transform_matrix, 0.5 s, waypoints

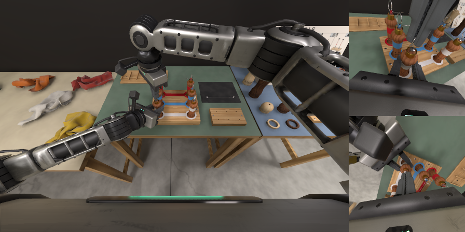R 439 74 168, 4 2 -100, 82 57 4, 1. L 439 73 89, 76 -44 -47, -50 -87 0, 27. Base. Head 0 55. Camera 112 0 489, 57 0 -82, 0 -100 0
right matrix: -0.573 0.819 0.036 0.439 0.820 0.572 0.024 0.074 -0.001 0.044 -0.999 0.168; gripper: 0.001
left matrix: 0.406 -0.501 0.764 0.439 -0.231 -0.866 -0.444 0.073 0.884 0.004 -0.467 0.089; gripper: 0.027
base: 0.000 0.000 0.000
head: 0.000 0.959

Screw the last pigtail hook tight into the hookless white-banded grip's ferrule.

right matrix: 0.569 0.821 0.035 0.439 0.822 -0.569 -0.024 0.073 0.000 0.042 -0.999 0.165; gripper: 0.000
left matrix: 0.407 -0.501 0.764 0.439 -0.233 -0.865 -0.444 0.072 0.883 0.003 -0.469 0.089; gripper: 0.000
